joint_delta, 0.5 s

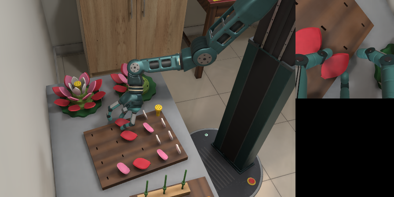R joints 35 25 53 42 -81 33, 543 -198 60, 51 -12 -85, 1 -99 14, 57, tips 0 -37 153, 31 18 152, -33 19 152. Torso joints 779. Base. Camera 913 504 1057, -40 -55 -74, -83 56 3

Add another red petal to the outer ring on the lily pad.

R502483560496467528477t500507498i493496498m508495498 B500500500
